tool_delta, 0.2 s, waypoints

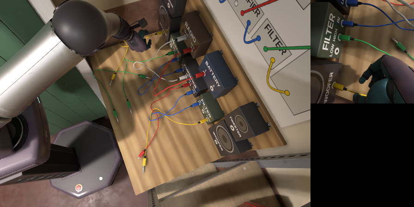R -3 763 563, 39 53 76, 31 70 -64, 11, tips 15 28 124, 15 65 125, 7 43 74, -10 41 66, -21 39 60. Base. Camera 892, 4 95 30, 100 -4 0

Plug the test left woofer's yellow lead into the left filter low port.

R489506461483505511500t500500500i500500500m500500500r500500500l500500500 B500500500
